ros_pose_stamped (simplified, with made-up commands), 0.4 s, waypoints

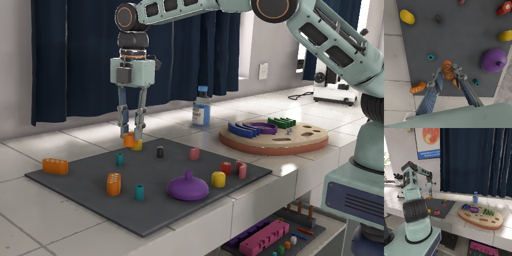R 561 299 123, 0 1 -100, -95 -33 0, 27. Base. Camera -204 952 400, 63 -73 -25, -75 -66 5
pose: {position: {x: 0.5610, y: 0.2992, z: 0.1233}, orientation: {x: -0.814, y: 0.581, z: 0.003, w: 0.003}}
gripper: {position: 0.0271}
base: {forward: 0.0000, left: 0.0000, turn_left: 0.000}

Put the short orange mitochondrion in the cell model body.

pose: {position: {x: 0.5698, y: 0.1520, z: 0.1259}, orientation: {x: -0.778, y: 0.628, z: 0.000, w: 0.000}}
gripper: {position: 0.0176}
base: {forward: -0.0002, left: 0.0001, turn_left: 0.000}
